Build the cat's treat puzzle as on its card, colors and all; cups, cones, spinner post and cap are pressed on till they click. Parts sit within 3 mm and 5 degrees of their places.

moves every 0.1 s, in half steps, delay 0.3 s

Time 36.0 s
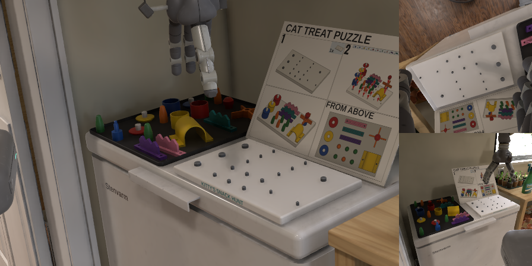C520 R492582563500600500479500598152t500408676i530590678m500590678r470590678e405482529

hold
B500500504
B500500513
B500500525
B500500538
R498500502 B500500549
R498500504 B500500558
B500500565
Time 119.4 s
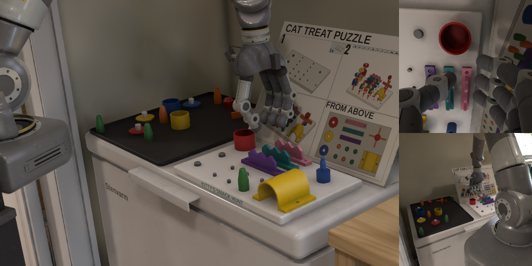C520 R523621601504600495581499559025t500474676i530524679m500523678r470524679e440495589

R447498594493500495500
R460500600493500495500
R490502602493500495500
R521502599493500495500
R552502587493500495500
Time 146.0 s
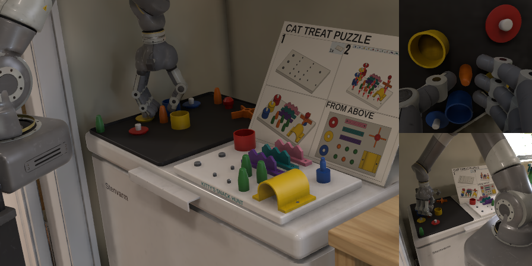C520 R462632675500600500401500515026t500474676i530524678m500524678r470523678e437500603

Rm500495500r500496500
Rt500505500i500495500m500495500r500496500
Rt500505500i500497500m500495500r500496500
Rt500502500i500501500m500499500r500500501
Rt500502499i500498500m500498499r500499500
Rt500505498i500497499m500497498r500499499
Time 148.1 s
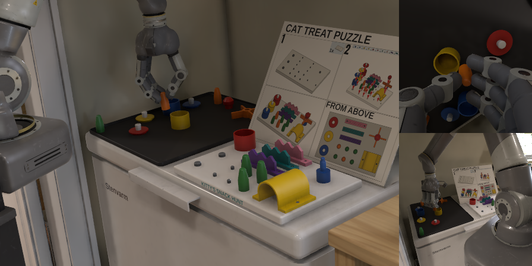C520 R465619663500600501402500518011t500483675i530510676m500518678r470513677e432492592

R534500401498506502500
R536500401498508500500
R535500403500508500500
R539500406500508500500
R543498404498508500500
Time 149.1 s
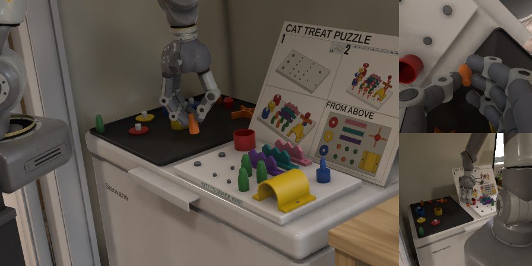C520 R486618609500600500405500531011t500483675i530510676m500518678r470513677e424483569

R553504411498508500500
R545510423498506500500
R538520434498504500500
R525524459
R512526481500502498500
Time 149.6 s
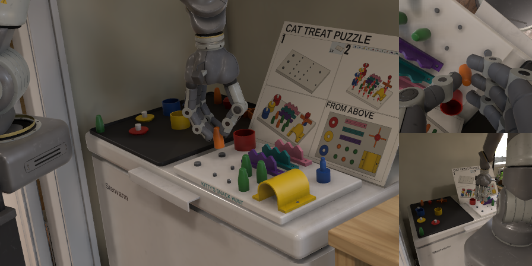C520 R499619585500600500408500538011t500483675i530510676m500518678r470513677e428484563

hold
R498504500
R500500500m500492497
hold
hold
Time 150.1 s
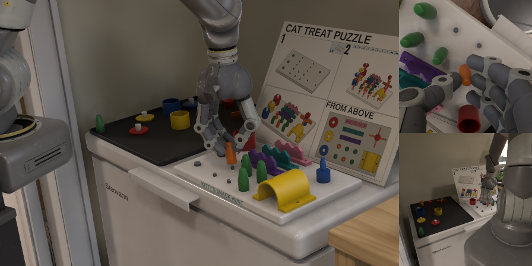C520 R504624577500600500408500540011t500483675i530510676m500518678r470513677e434487560

hold
R500502500
R500508498
R500510498
R500510500
R500508500
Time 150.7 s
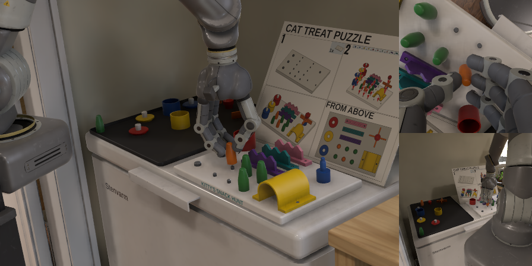C520 R504625577500600500408500540011t500483675i530510676m500518678r470513677e434487560

R502510498
R504510498
R504508498
hold
R500504500
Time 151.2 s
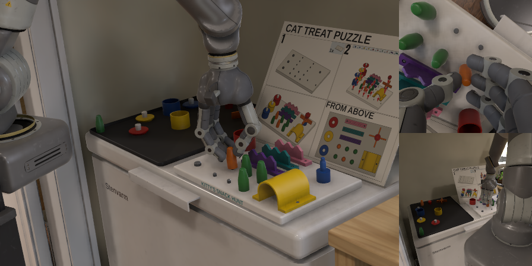C520 R504627577500600500408500540011t500483675i530510676m500518678r470513677e436488560

hold
hold
R502506500t500508497i500497499m500490497r500498499
R504508498t500512496i500496499m500488497r500496499
R504512498
R504516498m500487496
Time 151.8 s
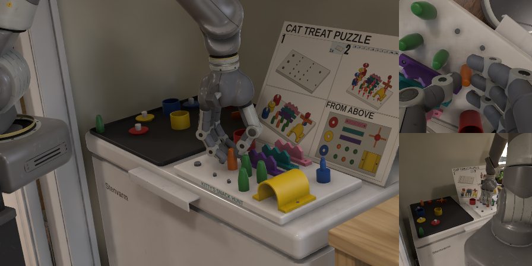C520 R505628577500600500408500540011t500483675i530510676m500517678r470513677e437489560

R502520498t500508497m500489497
R502522498i500501500m500490497r500501500
R502522498t500506497m500490498
R502522500t500505498i500502501r500502501
Rt500506498i500501500r500501500
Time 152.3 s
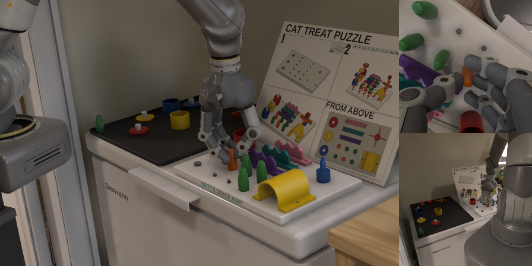C520 R505629577500600501408500540010t500486674i530506675m500520678r470509675e438489560

Rt500509497i500499500m500486498r500499500
Ri500498499m500485497r500498499
Rt500510496
R498518500t500509496
R498508500
R498500502
R498496502
R498494502
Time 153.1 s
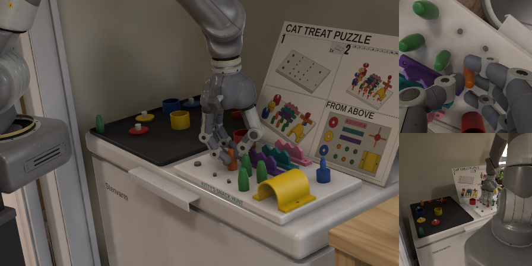C520 R506629576500600501408500540011t500488673i530506675m500522678r470509675e439489560

R500494500t500509496m500486496
Rt500509496m500487496
Rt500508497i500501501m500488496r500501501
Rt500507497
Rt500505498m500491497
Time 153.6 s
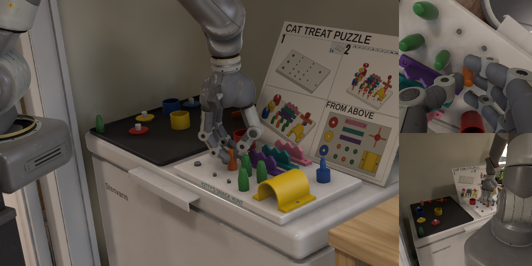C520 R505628576500600500408500540011t500487674i530506675m500521680r470509675e438489560

R498498502t500502499i500499499m500497499r500499499
R498500502t500499500i500500499m500501500r500500499
Rt500498500i500502500m500502500r500502500
Rt500497500i500504500m500504500r500504500
Rt500496499i500505500m500504499r500505500
Rt500493500i500511501m500501499r500508501
Rt500494501i500511502m500498499r500508502
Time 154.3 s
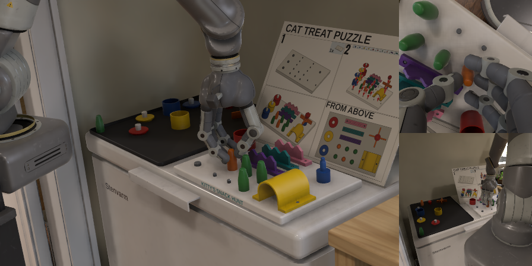C520 R505628577500600500408500540015t500484674i530507675m500523680r470510675e437489560

Ri500509502m500497499r500507502
R500498500t500497502i500505502
R499484506t500498501
R498470516t500497501i500503501m500501500r500503501
R497466544m500501500
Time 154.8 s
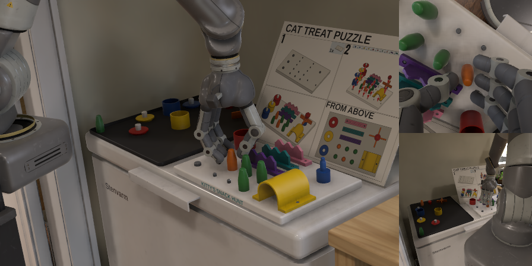C520 R505628577500600500408500540022t500478675i530520677m500524678r470520677e437489560

R495472574t500498500
R497482596
R496492604
R494498606
R496500606
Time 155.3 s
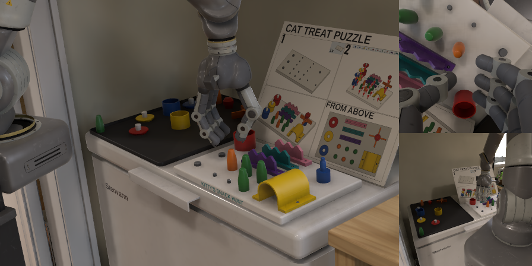C520 R505621589501600500408500540026t500475676i530523678m500524678r470523678e434487563

R494502606
R496502606500500500500
R496500606
R494500606
R494500604
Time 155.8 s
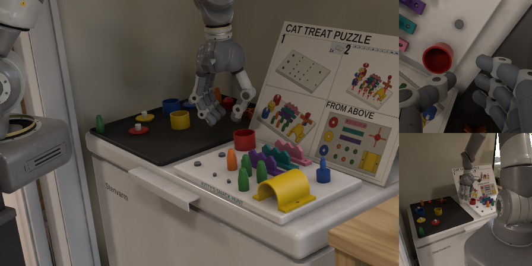C520 R503621618500600500408500540026t500474676i530523678m500524678r470523678e438490573

R496500606
R496500606
R494500606
R494500606
R494500606
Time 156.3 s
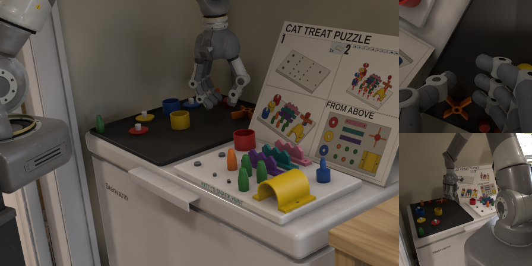C520 R502621647500600499408500540026t500474676i530523678m500524678r470523678e444497587

R496500606
R496500606
R496502606
R494502604
R495502596
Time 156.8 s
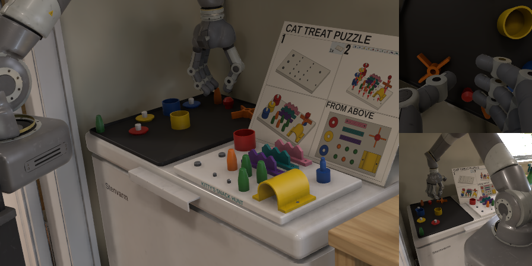C520 R501620677500600499408500540026t500474676i530523678m500524678r470523678e448508603

R496502584
R497506560
R498508538
R500504516
hold
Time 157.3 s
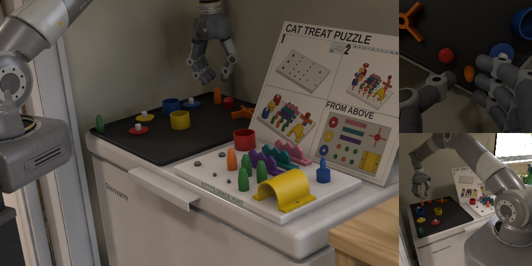C520 R499621703500600499408500540026t500474676i530523678m500524678r470523678e449525621

hold
hold
R502512502
R502524502
R502534502
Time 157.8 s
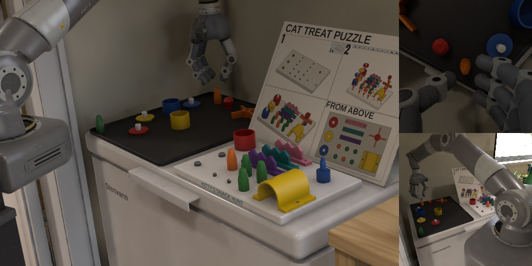C520 R499622706500600500408500540026t500474676i530523678m500524678r470523678e449529625

R500538500
R500534500
R500522500
R500510500
hold
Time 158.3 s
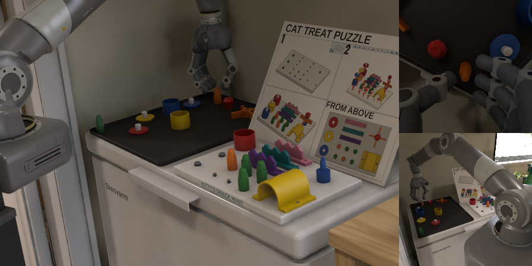C520 R499630706500600500408500540026t500474676i530523678m500524678r470523678e450532626

hold
Rt500504500i500495500m500495500r500496500
Rt500505500m500494500r500495500
Rt500505500i500494500r500495500
Rt500505500i500494500m500494500r500495500
Rt500505500m500495500r500495500
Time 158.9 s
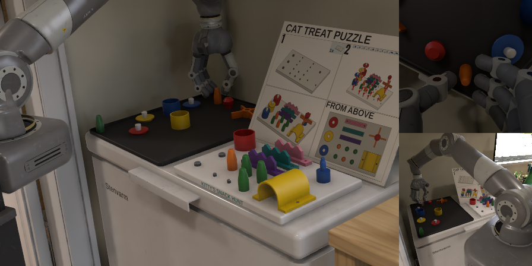C520 R500632707500600500408500540023t500476676i530521678m500522678r470521678e451533626

Rt500501500i500499500m500499500r500499500
Rt500503499i500499499m500498499r500499499
R500502500t500505498i500498499m500496498r500498499
Rt500507497i500497499
Ri500498499r500498499
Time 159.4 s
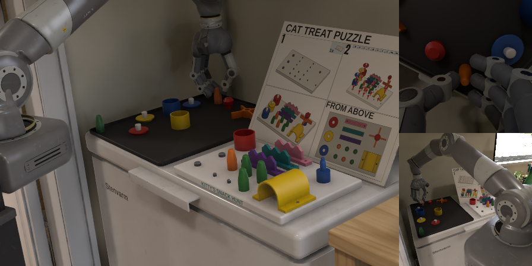C520 R499632707500600500408500540013t500480676i530515678m500517679r470516678e450533626

Rt500506498i500497499m500494498r500498499
Rm500493498
hold
R500498498
R498482496
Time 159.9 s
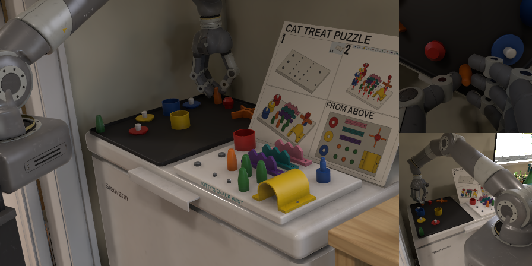C520 R499632707500600500408500540011t500483675i530512677m500518678r470513677e451533626

R497464490r500499500
R490454465
R483456436
R476468413
R473484400
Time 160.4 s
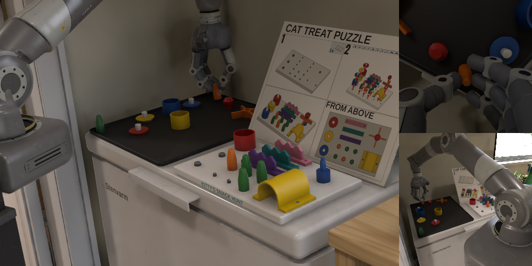C520 R499627705500600500408500540011t500483675i530511677m500518679r470512676e450530625

R472496396
R472498394
R472498394m500492497
R472500396
R474500396
